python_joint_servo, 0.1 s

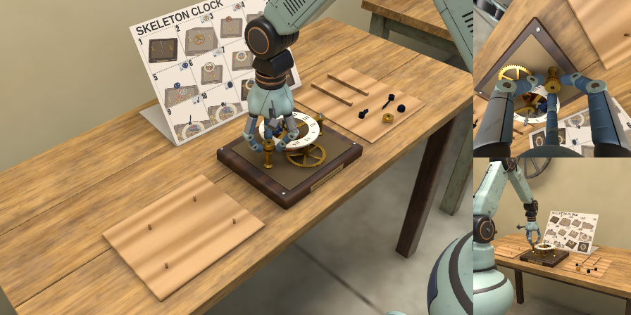R joints 9 24 108 3 38 -14, 446 -70 106, 0 0 -100, 100 7 0, 32, tips 0 -24 146, 21 12 146, -21 12 147. Torso joints 249. Base. Camera 60 620 758, 42 -62 -66, -84 -54 -3
arm.servo_j([0.151, 0.423, 1.889, 0.046, 0.669, -0.251])
arm.gripper.move(0.032)
arm.move_thumb(0.000, -0.024, 0.146)
arm.move_index(0.021, 0.012, 0.146)
arm.move_middle(-0.021, 0.012, 0.147)
torso.move(0.249)
base.move(0.000, 0.000, 0.000)

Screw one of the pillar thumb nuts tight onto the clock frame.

arm.servo_j([0.151, 0.422, 1.890, 0.045, 0.668, -0.768])
arm.move_middle(-0.021, 0.013, 0.147)
